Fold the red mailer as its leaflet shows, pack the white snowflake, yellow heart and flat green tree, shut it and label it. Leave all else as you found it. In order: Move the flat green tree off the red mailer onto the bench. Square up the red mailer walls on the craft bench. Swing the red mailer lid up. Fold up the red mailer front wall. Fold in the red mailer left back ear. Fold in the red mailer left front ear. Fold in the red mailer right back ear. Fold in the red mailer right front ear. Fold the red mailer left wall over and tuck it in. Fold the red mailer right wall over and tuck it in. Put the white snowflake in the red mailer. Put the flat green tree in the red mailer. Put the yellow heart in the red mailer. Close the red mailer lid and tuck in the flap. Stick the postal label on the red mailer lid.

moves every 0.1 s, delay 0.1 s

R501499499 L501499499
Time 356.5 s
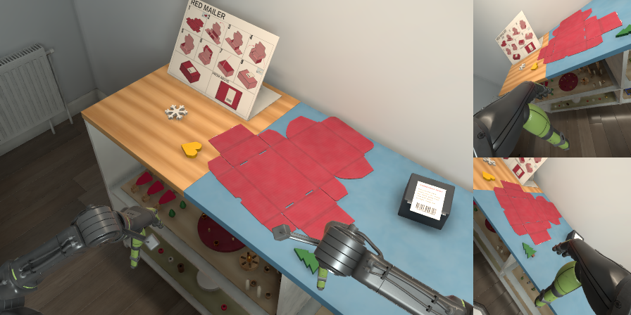C546 R547703372500600500535500594096t515488623i521606624m504606625r487607622l472604602e601677308 L448727397499600499464499407096t515512623i521394624m504394625r487393622l472396602e377717356

R501497499 L501497499
R501493499e500494500 L501493499e500494500
R501488499e500488500 L501487499e500487499
R501482499e500483500 L501482499e500483500
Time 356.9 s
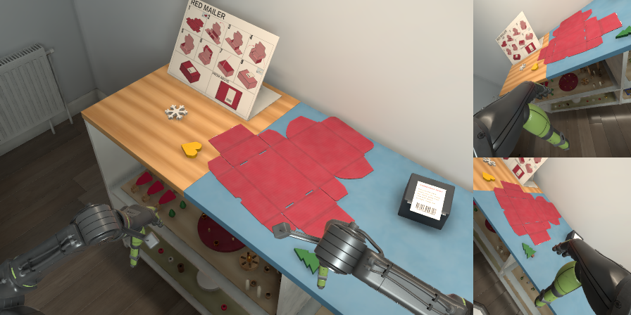C546 R547701372500600500535500594096t515488623i521606624m504606625r487607622l472604602e601676308 L448725397499600499464499407096t515512623i521394624m504394625r487393622l472396602e377716356

R501478499e500480500 L501477499e501481502
R501473499e499477500 L501473499e502479503
R501475499e499478500 L501475499e501478501
R501479498e500480500 L501479499e500480500
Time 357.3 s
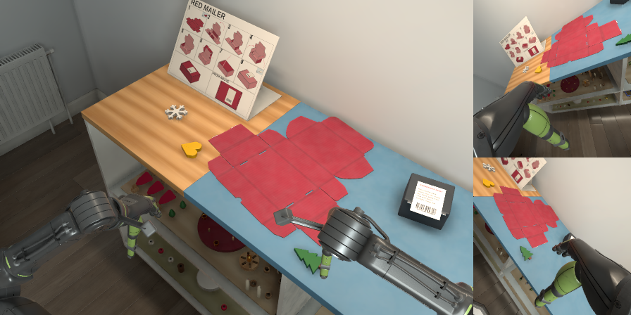C546 R547690373500600500535500594096t515488623i521606624m504606625r487607622l472604602e601667308 L448714397500600499464499407096t515512623i521394624m504394625r487393622l472396602e377708357

R501481498e500481500 L500480499e500481500
R501482499e500481500 L501480499e499481499
R501480499e500481500 L501479499e500480500
R501480499e500481500 L501480499e500481499
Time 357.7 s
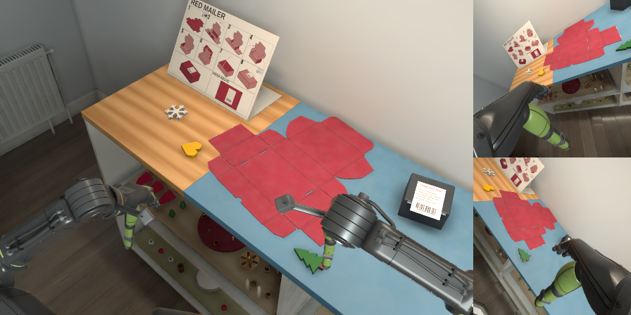C546 R547682373500600500535500594096t515488623i521606624m504606625r487607622l472604602e601658308 L448706398499600499464499407096t515512623i521394624m504394625r487393622l472396602e378699357

R500480499e500481500 L501480498e500481500
R500482498e500481500 L500481498e500482499
R501481498e501481500 L500480499e500481499
R501479498e501480500 L501478499e500479500
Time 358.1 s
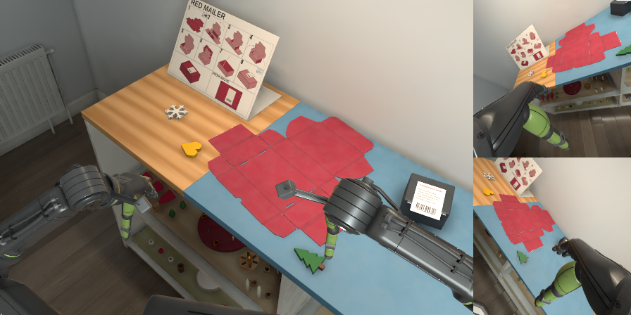C546 R547674373500600500535500594096t515488623i521606624m504606625r487607622l472604602e600649308 L448698398499600499464499407096t515512623i521394624m504394625r487393622l472396602e377691357

R501478498e500479500 L501478498e500479500
R501478498e500479500 L501478498e500480500
R501478499e500479500 L501477498e500479500
R501480499e500480500 L501479498e499479499
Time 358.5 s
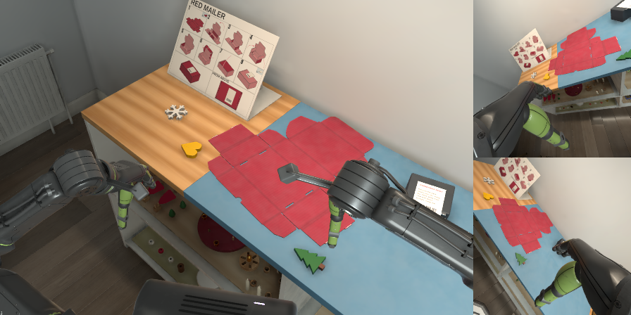C546 R547664373500600500535500594096t515488623i521606624m504606625r487607622l472604602e601640308 L448688398499600499464499407096t515512623i521394624m504394625r487393622l472396602e377681357

R501484498e501482500 L501484499e498481497
R501489498e502487500 L500490499e497486496
L500496498e498495498
Le501499500
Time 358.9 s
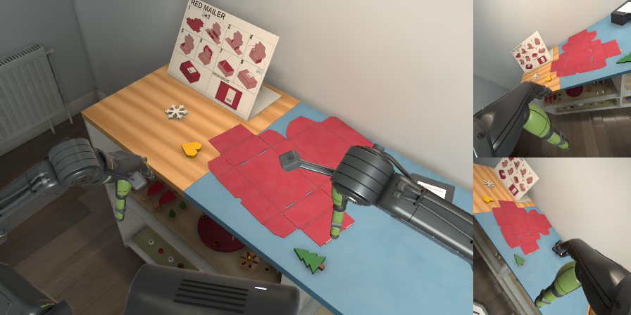C546 R547659373500600500535500594096t515488623i521606624m504606625r487607622l472604602e601632308 L448683398499600499464499407096t515512623i521394624m504394625r487393622l472396602e377673356

hold
hold
hold
B500501499
B502505496
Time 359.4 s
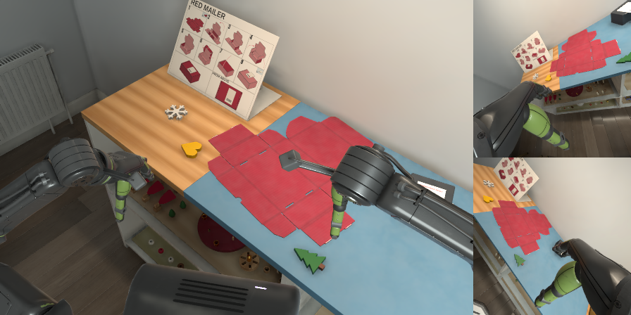C546 R547659373500600500535500594096t515488623i521606624m504606625r487607622l472604602e601632308 L448683397499600499464499407096t515512623i521394624m504394625r487393622l472396602e377673355

R500499498 B506514491
B510523484
B514532478
B518539473
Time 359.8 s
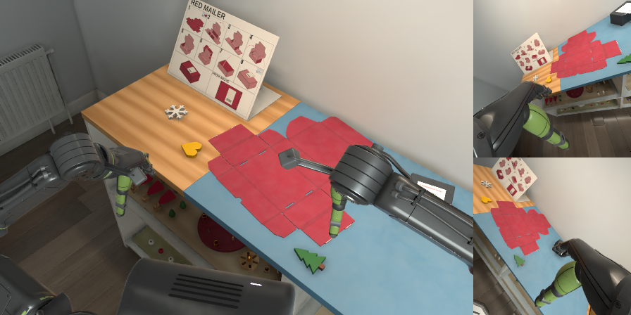C546 R546659374499600501538500593096t515488623i521606624m504606625r487607622l472604602e597632310 L448682402499600500462499408096t515512623i521394624m504394625r487393622l472396602e374673363

B521546468
B523550464
B524553462
L501498499 B526556460
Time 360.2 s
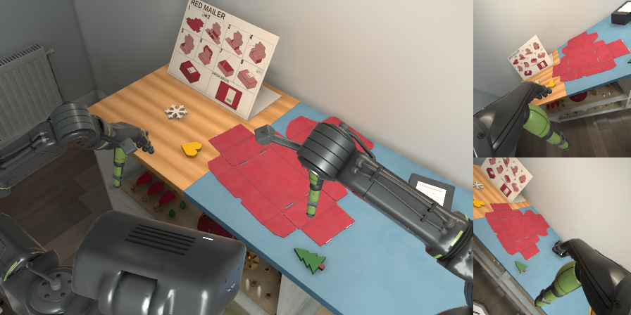C546 R539659385500600500546500589096t515488623i521606624m504606625r487607622l472604602e585632315 L443683422499600499453499412096t515512623i521394624m504394625r487393622l472396602e368673389

B526557460
B526556460
B525553462
B523550465
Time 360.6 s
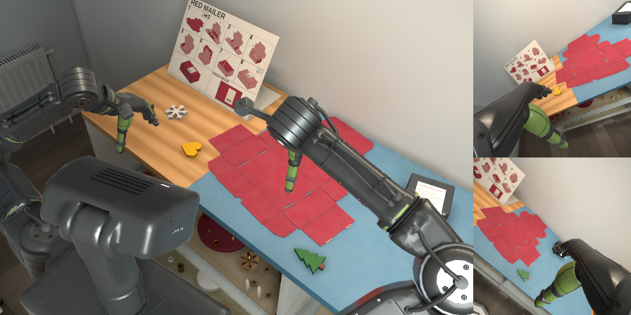C546 R532659398500600500557500582096t515488623i521606624m504606625r487607622l472604602e569632323 L442682447499600499443499418096t515512623i521394624m504394625r487393622l472396602e364673424

B520544469
B517539472
B513531477
B510523483
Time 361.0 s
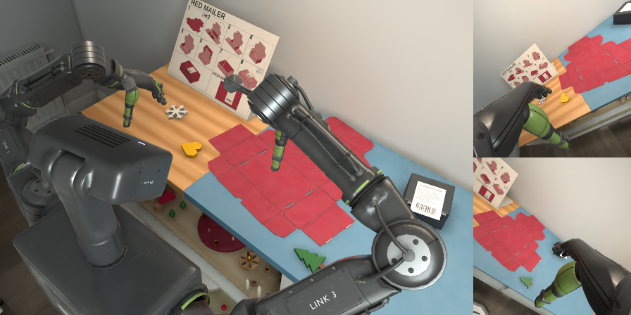C546 R529659410500600500565500576096t515488623i521606624m504606625r487607622l472604602e558632330 L444683467499600499435499424096t515512623i521394624m504394625r487393622l472396602e364673452

B506514490
B503506496
hold
hold
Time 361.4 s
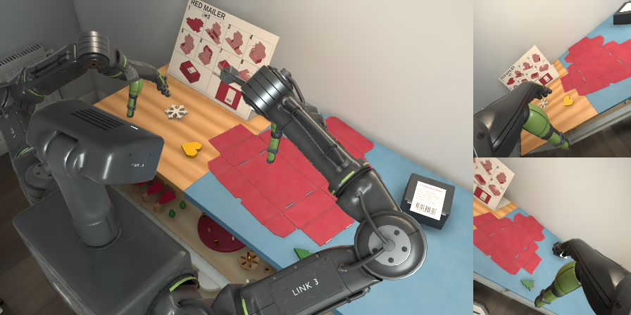C546 R528659414500600500568500574096t515488623i521606624m504606625r487607622l472604602e554632333 L445683474499600499432499427096t515512623i521394624m504394625r487393622l472396602e364673462

hold
hold
hold
hold
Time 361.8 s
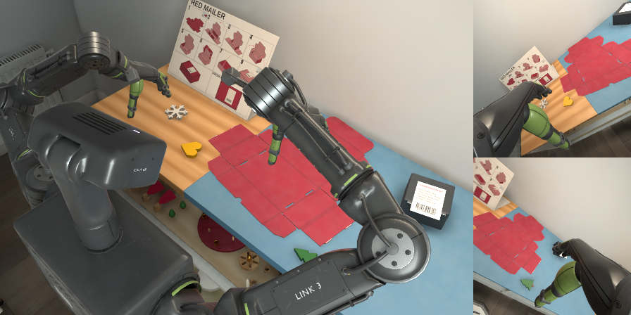C546 R528659413500600500568500574096t515488623i521606624m504606625r487607622l472604602e554632334 L445682473499600500432499427096t515512623i521394624m504394625r487393622l472396602e364673461

hold
hold
R507520495500498500500t500505501i500495501m500494500r500494500l500496502
R513542493500497500500t500512501i500488501m500488500r500488500l500491505
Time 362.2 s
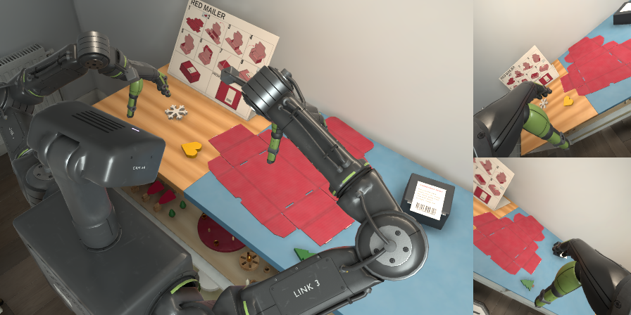C546 R528659414500600500568500574096t515488623i521606624m504606625r487607622l472604602e554632334 L445682474499600499432499427096t515512623i521394624m504394625r487393622l472396602e364673461

R516550492500496500500t500508501i500487501m500488500r500488500l500492504
R516549493500496500500t500506500i500495500m500495500r500495500l500494503
R515549493500496500500t500502500r500496500e513527484
R514548492500496500500t500508501i500497500m500498500l501498501e511527483 L499499499
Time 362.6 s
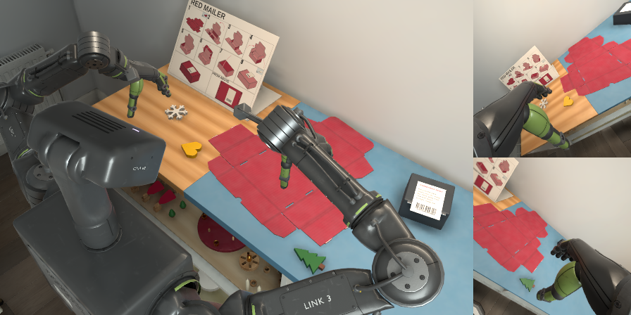C546 R534679411500600500563500577081t515498624i521593626m504595625r488595622l472596607e561645328 L445682474499600499432499427096t515512623i521394624m504394625r487393622l472396602e364673461

R514547492500496500500t500503500i500498500m500497500e509527484
R514548492500496500500t500509501i500496501e508527483
R515548493501496500500t500498500i500501500m500499500e506527484
R515548493500496501500t500498500i500500499m500499500
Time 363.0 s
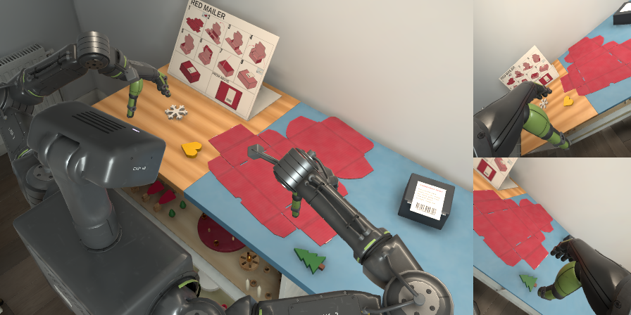C546 R541701408500600500558500581074t515504625i521591626m504593625r488592622l473594608e565656321 L445682474499600499432499427096t515512623i521394624m504394625r487393622l472396602e364673461

R515547493500497501500i500501499
R515548493501497500500
R515548493501496500500
R513548494500496500500e500520491
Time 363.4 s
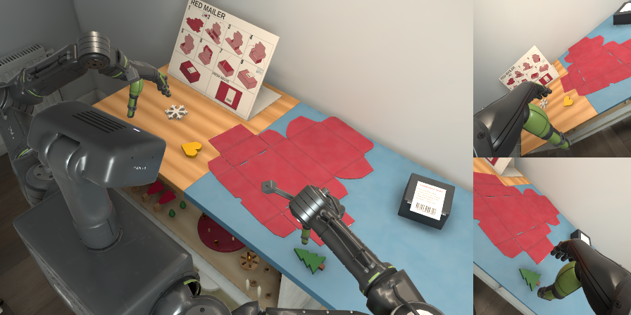C546 R548723406500600500554500584075t515502625i521592625m504592625r488592622l473594608e567669314 L445682474499600499432499427096t515512623i521394624m504394625r487393622l472396602e363673461

R509548495e499519497
R505545497e500519501
R502528498
hold
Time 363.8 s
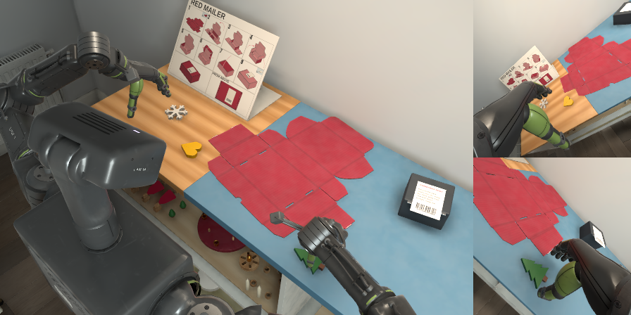C546 R552745404499600499550501586075t515502625i521592625m504592625r488592622l473594608e567678312 L445682474499600499432499427096t515512623i521394624m504394625r487393622l472396602e364673461

R499499499
hold
hold
hold
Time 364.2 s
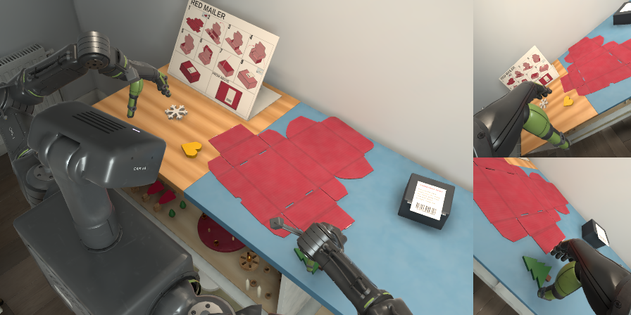C546 R552747404500600500550500586075t515502625i521592625m504592625r488592622l473594608e567679312 L445682474499600499432499427096t515512623i521394624m504394625r487393622l472396602e364673461

hold
R500498499
hold
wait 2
R498501499500506500500
